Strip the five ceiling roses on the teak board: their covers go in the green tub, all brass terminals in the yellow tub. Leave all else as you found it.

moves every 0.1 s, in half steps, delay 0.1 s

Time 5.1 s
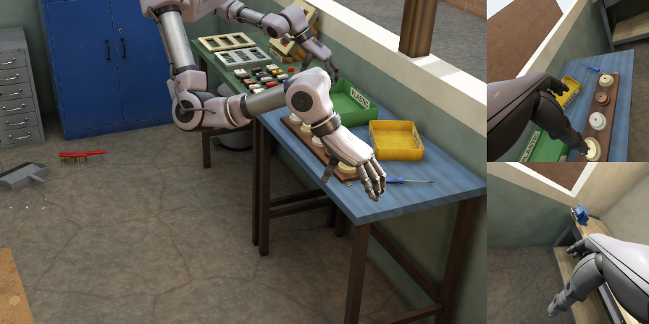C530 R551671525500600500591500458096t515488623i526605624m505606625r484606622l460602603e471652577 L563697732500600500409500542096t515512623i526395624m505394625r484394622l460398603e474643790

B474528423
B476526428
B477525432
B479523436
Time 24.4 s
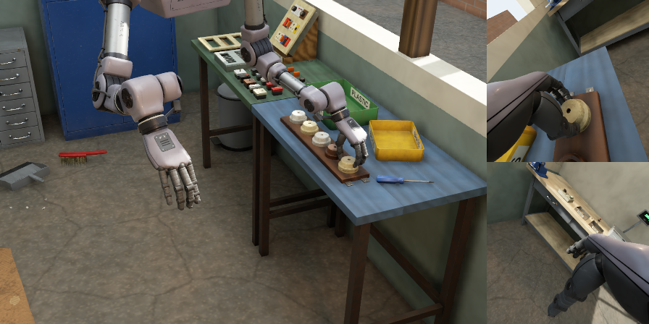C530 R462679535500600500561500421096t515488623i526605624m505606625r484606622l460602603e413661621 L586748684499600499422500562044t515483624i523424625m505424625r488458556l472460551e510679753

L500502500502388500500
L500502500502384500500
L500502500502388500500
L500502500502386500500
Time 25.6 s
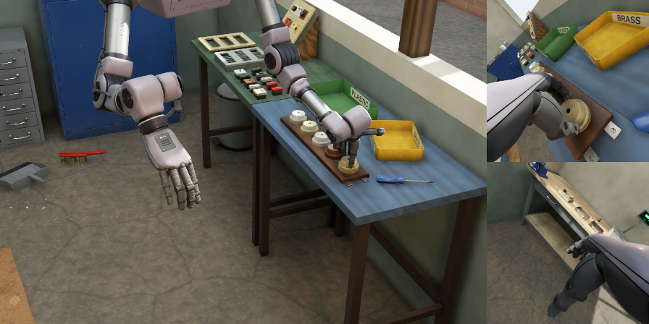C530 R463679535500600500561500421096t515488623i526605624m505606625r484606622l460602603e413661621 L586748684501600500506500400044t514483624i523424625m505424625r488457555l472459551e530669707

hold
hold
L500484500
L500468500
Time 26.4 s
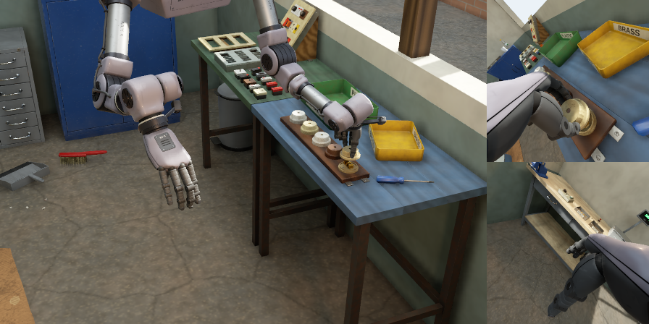C530 R462679535500600500561500421096t515488623i526605624m505606625r484606622l460602603e413661621 L586737685500600499502499400044t515483624i523424625m505424625r488457555l472459551e527672712

L523482610502520502500
L525494621502514500500
L527500621500508500500
L526502623
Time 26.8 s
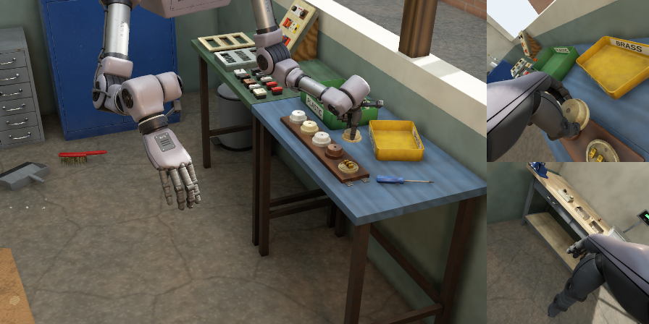C530 R462679535500600500561500421096t515488623i526605624m505606625r484606622l460602603e413661621 L591732706500600500488500401044t515483624i523424625m505424625r488457555l472459551e524677732

L527500623
L527500621
L527500621502500500500
L526500623
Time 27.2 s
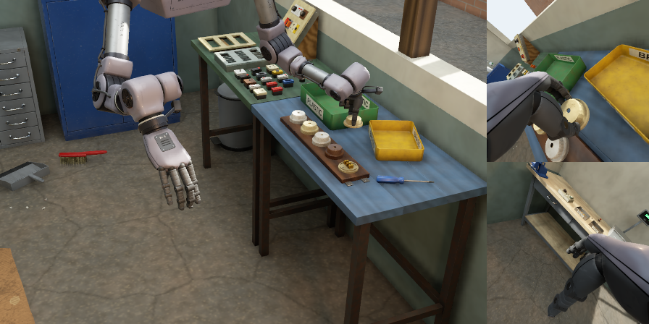C530 R462679535500600500561500421096t515488623i526605624m505606625r484606622l460602603e413661621 L596732733500600499486499401044t515483624i523424625m505424625r488457555l472459551e529676758

L526498623
L526498623
L527498621
L525502619
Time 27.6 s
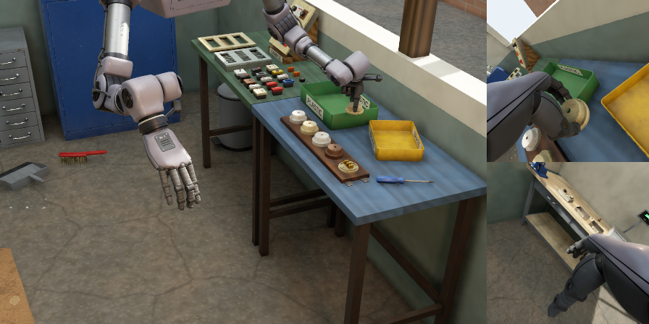C530 R462679535500600500561500421096t515488623i526605624m505606625r484606622l460602603e413661621 L602732760500600500486500401044t515483624i523424625m505424625r488457555l472459551e536664784

L524514616500504500500
L521532600500510500500
L514560562500510500500
L504580524500506500500
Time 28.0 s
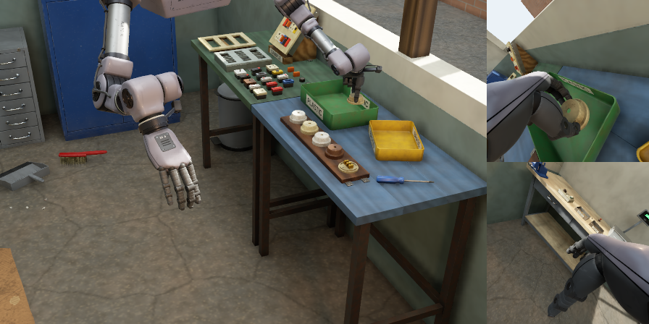C530 R463679535500600500561500421096t515488623i526605624m505606625r484606622l460602603e413661621 L608737786499600500482500402044t515483624i523424625m505424625r488457555l472459551e540651798

L497576496500504498500
L497560494
L498540498
L497526496
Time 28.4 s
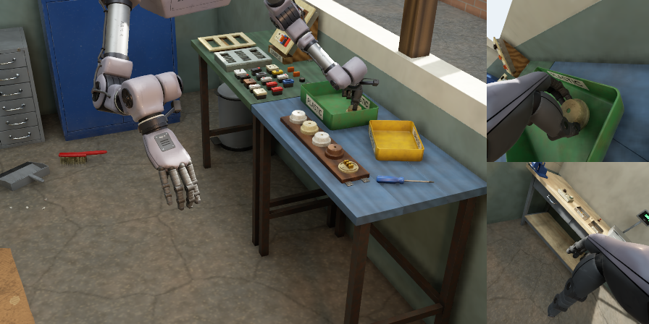C530 R462679535500600500561500421096t515488623i526605624m505606625r484606622l460602603e413661621 L608751787500600500479500402044t515483624i523424625m505424625r488457555l472459551e537660789

L499512496
hold
hold
Lt501484497i499509499m500507498
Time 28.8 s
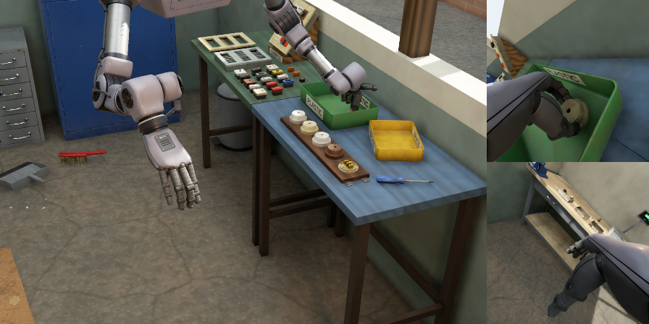C530 R462679535500600500561500421096t515488623i526605624m505606625r484606622l460602603e413661621 L608754787500600500479500402044t515483624i523424625m505424625r488457555l472459551e536662786

Lt500494500i500503500m500503500
L500500500500498502500t500501500i500499500m500499500
hold
L500502500500498500500i500499500m500499500
L500500500t501500500i500499500m500499500
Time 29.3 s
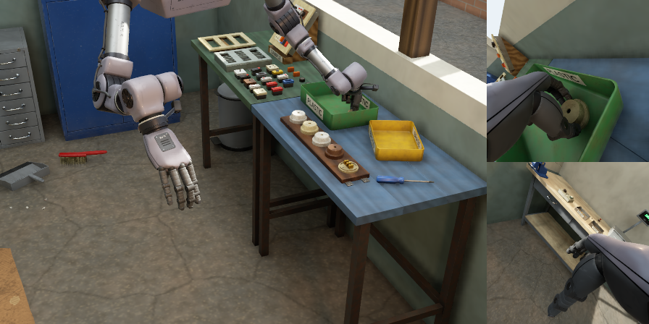C530 R462679535500600500561500421096t515488623i526605624m505606625r484606622l460602603e413661621 L608754787499600500480500402048t515485624i523422625m505423625r488457555l472459551e537663786

L500488500t500502500i500497500m500497500
L500472500t500507500i501493500m500492500r500501503l500501502
L502454502r500503506l501502505
L502442500500504500500t500504500i500497500m500496500r500503507l501503506
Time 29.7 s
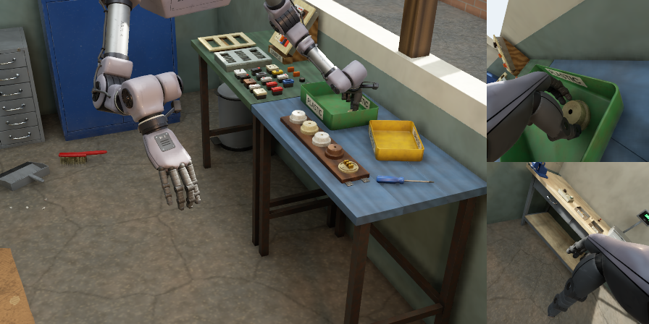C530 R462679535500600500561500421096t515488623i526605624m505606625r484606622l460602603e413661621 L607750787500600500481500402057t515489624i524417625m505417625r488458557l472460552e537659791

L496430489500520500500r500501506l500502505
L488428472500542500500r500500504l500500504
L480450449500572502500r500500503l500500502
L475480432498592502500
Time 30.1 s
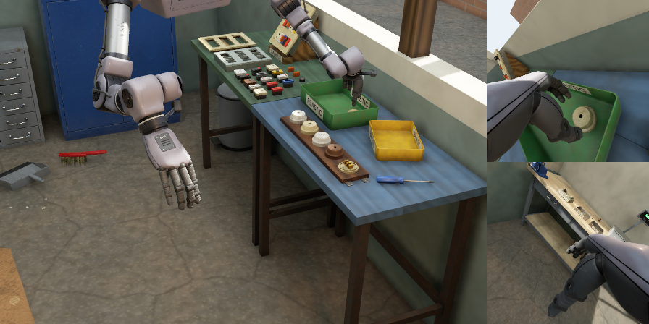C530 R463679535500600500561500421096t515488623i526605624m505606625r484606622l460602603e413661621 L607737784501600501466501406062t515492624i524415625m505415625r489460564l473462558e538649801

L469498422498600500500t500499500
L469502422498604500500
L471502424498604500500
L471502424498602500500
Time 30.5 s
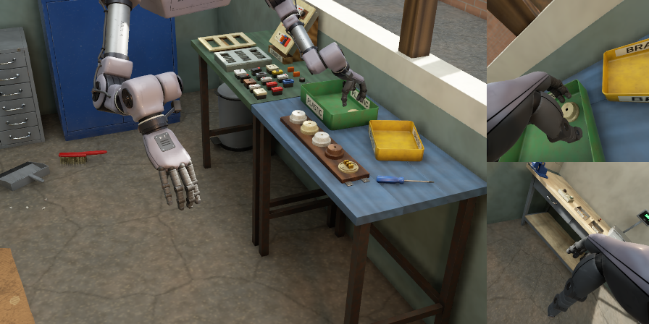C530 R462679535500600500561500421096t515488623i526605624m505606625r484606622l460602603e413661621 L601734768499600501412500453061t515491624i524415625m505415625r489460566l473463559e530645809

L471502422498604500500
L471502422498604500500
L474502428498594500500
L477502431498582500500
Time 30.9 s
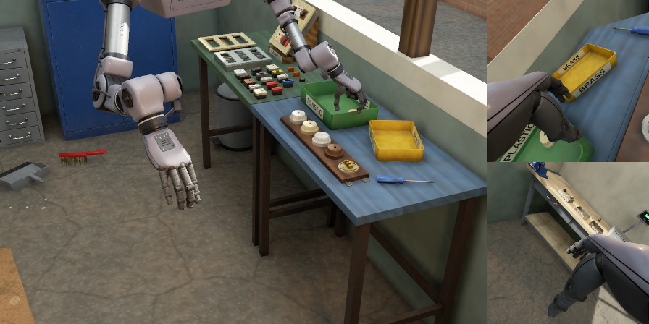C530 R462679535500600500561500421096t515488623i526605624m505606625r484606622l460602603e413661621 L594735752499600501404499527061t515491624i524415625m505415625r489460566l473463559e528642812

L477502435496576499500
L481502441496574501500
L482500446500570500500
L484500446500570500500
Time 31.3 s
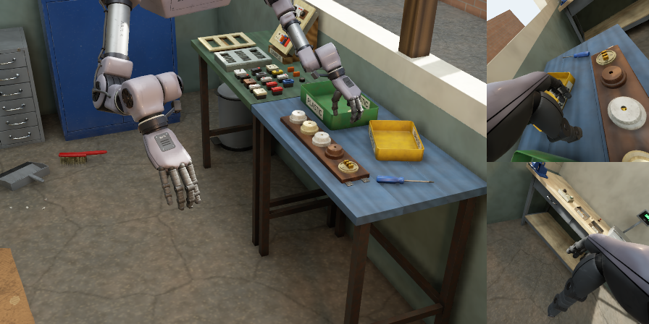C530 R462679535500600500561500421096t515488623i526605624m505606625r484606622l460602603e413661621 L589735737500600500439499579061t515491624i524415625m505415625r489460566l473463559e532644809

L481502445500572500500
L481500445498574500500
L479500441500580502500
L477502431500590502500
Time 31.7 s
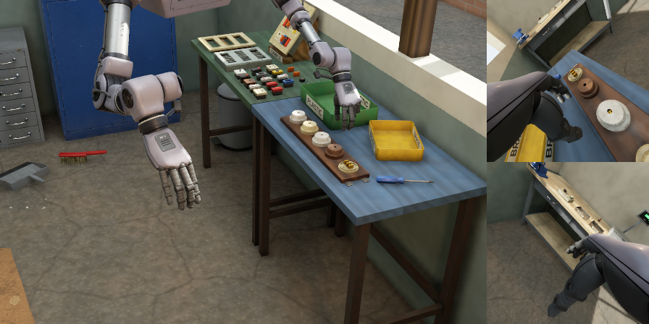C530 R462679535500600500561500421096t515488623i526605624m505606625r484606622l460602603e414661621 L585735727501600500482500598061t515491624i524415625m505415625r489460566l473463559e538645805

L473506424498600502500
L473512424498604502500
L480526439500606502500
L489542463500604502500
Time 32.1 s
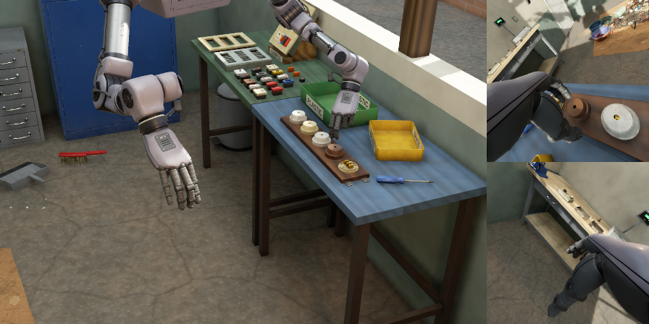C530 R463679535500600500561500421096t515488623i526605624m505606625r484606622l460602603e414661621 L579737712501600500551500586061t515491624i524415625m505415625r489460566l473463559e542660786

L495544483500602502500
L497538493502604502500
L497528494502592502500
L497522496502572502500
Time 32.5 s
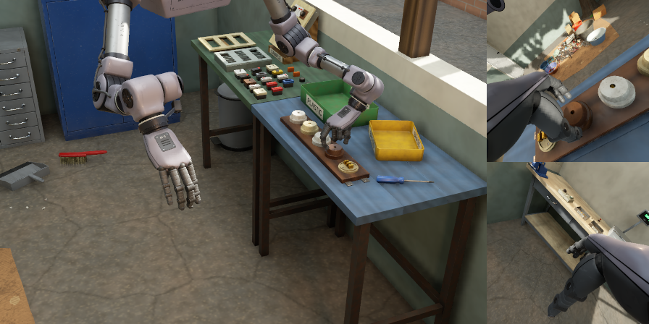C530 R463679535500600500561500421096t515488623i526605624m505606625r484606622l460602603e413661621 L578745707501600499596500527061t515491624i524415625m505415625r489460566l473463559e542672756

L498516500504544499500
L498508500504518499500
hold
hold
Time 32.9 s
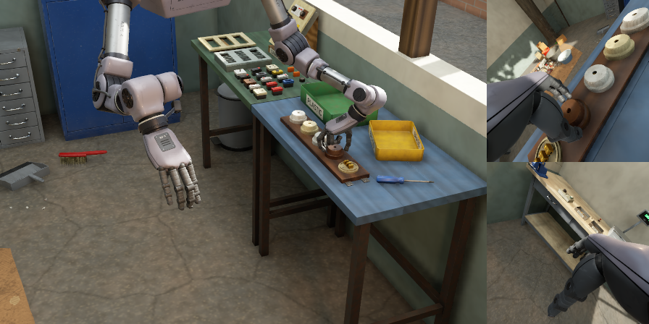C530 R462679535500600500561500421096t515488623i526605624m505606625r484606622l460602603e413661621 L577749707500600500600500491061t515491624i524415625m505415625r489460566l473463559e540673743

L500500500500500500500t500498500i500502500m500502500
Lt500495500i500505500m500505500
Lt500495500m500505500
Lt500495500i500505500m500505500
Lt500496500i500505500m500505500
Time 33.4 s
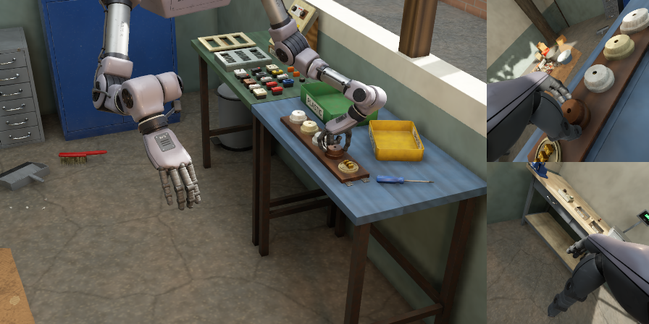C530 R462679535500600500561500421096t515488623i526605624m505606625r484606622l460602603e413661621 L577749707500600500600500491053t515487624i524419625m505419625r489460566l473463559e540673742

Lt500496500i500505500m500505500
Lt500501500i500501500m500505500
Lt500494499i500503499m500503499
Lt501480497i499509499m500508498r500500498l500500498
Lt502468492i499515497m500514495r500500497
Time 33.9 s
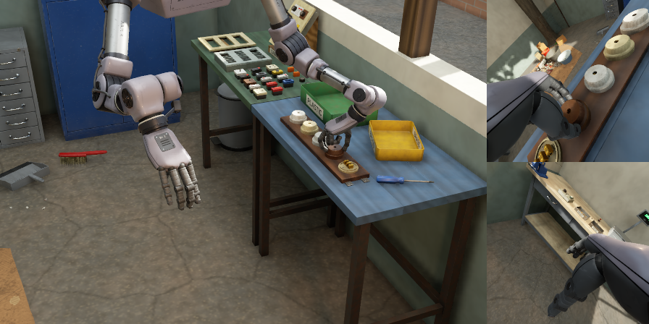C530 R462679535500600500561500421096t515488623i526605624m505606625r484606622l460602603e413661621 L577749707500600500600500491045t515484624i523424625m505424625r489460565l473463559e540673742

L502500500500492500500t503466491i499517497m500516495r500500497l500500497
L500500500500454500500t503466490i499519496m500518494r500500497
L500500500500412500500r500500497l500500498
L502500498500390500500t506466490r500500497l500500498
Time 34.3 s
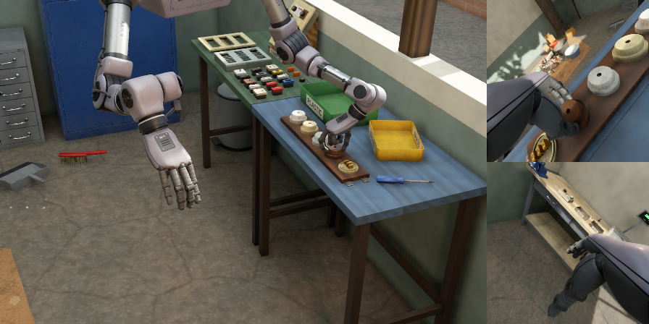C530 R462679535500600500561500421096t515488623i526605624m505606625r484606622l460602603e413661621 L577749707500600500599500514043t512483624i523425625m505424625r489460562l473463556e541673746

L502500498500388500500t508466490r500499497l500500498
L502500498498384498500
L502502500498386498500r500499498l500499498
L502502500498386500500
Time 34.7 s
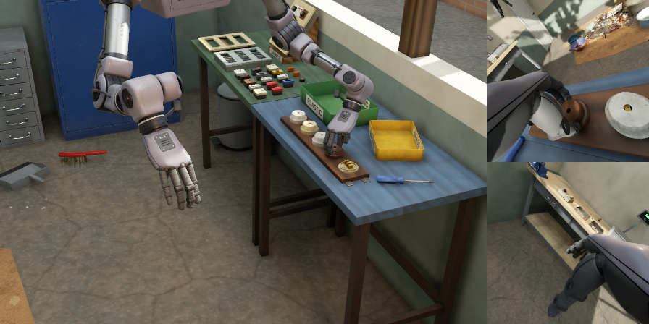C530 R462679535500600500561500421096t515488623i526605624m505606625r484606622l460602603e413661621 L577749707500600501557499582043t516483624i523424625m505424625r488459558l473462554e538670769

L500502500500388500500m500517495r500499498
L500502500500390498500
L500502500500394498500r500499499l500499499
L500502500500398498500
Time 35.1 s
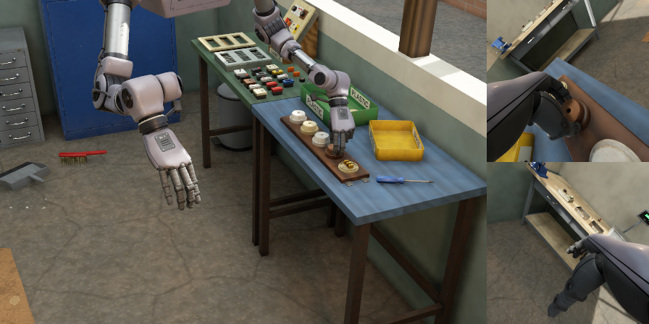C530 R462679535500600500561500421096t515488623i526605624m505606625r484606622l460602603e413661621 L577749707498600501469499595043t516483624i523425625m505425625r488458556l473461552e519670782

L500502500500402498500
L500502500502402498500
L500502500502398498500
L500502500502396498500
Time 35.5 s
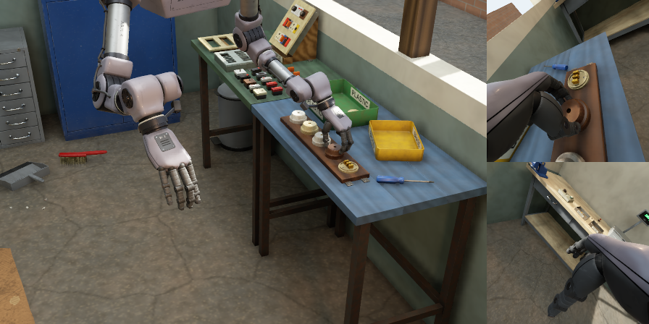C530 R462679535500600500561500421096t515488623i526605624m505606625r484606622l460602603e413661621 L577749707498600500418499558043t516483624i523425625m505425625r488457556l472461551e505674776

L500502500504392497500
L500502500504390499500t502465489l500499499
L500502500502388500500
L500502500502386500500
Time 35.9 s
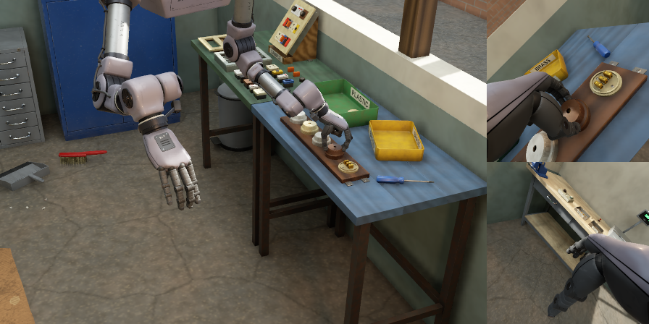C530 R462679535500600500561500421096t515488623i526605624m505606625r484606622l460602603e413661621 L578749707499600499404499471043t515483624i523425625m505425625r488457556l472460551e497679755

L500502500504388499500
L500502500504386501500
L500502500502386502500
L500502500502388502500
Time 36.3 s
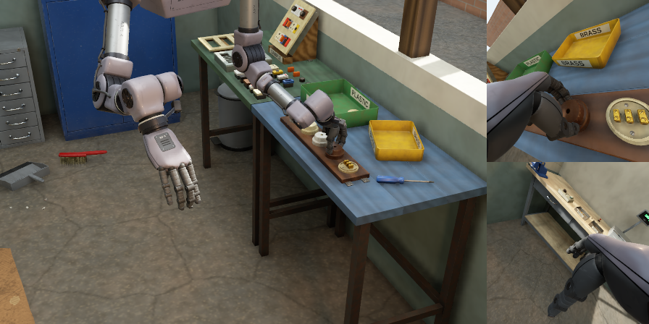C530 R462679535500600500561500421096t515488623i526605624m505606625r484606622l460602603e413661621 L578749707500600499449499414043t513483624i523425625m505425625r488457556l472460550e504680740

L500502500502388502500
L500502500502404502500t506465490i499517496
L498502500500448502500
L498502500500482502500
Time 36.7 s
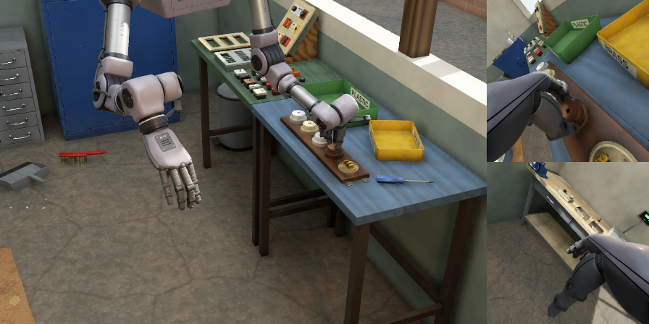C530 R463679535500600500561500421096t515488623i526605624m505606625r484606622l460602603e413661621 L578748707501600500518500402043t513483624i523425625m505424625r488457556l472460550e520678729

hold
hold
L500500500500500500500
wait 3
L500502500t504475494i499512498m500512497
L500502500500502502500t501492499i500504499m500504499
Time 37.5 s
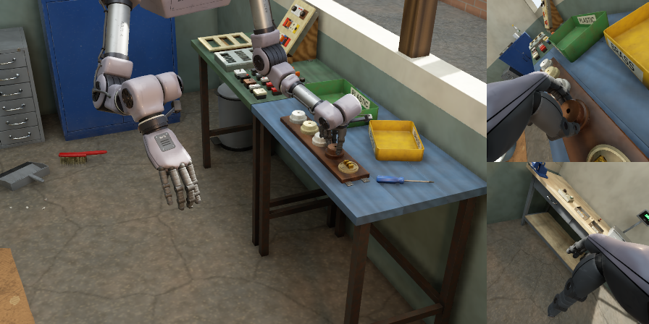C530 R462679535500600500561500421096t515488623i526605624m505606625r484606622l460602603e413661621 L578748707500600500521500402043t514483624i523425625m505425625r488457556l472460550e521678729

Lt500501500i500499500m500499500
L500502500500502500500
Lm500499500
L500500500500508500500t500501500i500499500
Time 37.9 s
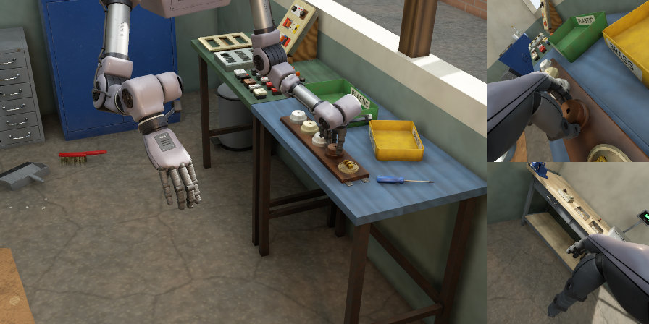C530 R462679535500600500561500421096t515488623i526605624m505606625r484606622l460602603e413661621 L578749707500600500520500402047t514485624i523423625m505423625r488457556l472460550e521678729

L500500500500548500500t500503500i500497500m500497500
L500500500498588500500t500507500i501492500m500493500r500501503l500501503
L496502501500608500500t501506500i501492500m500491500r500501505l500501504
L500500500500612498500t501503500i500496500m500495500r500501505l500501505
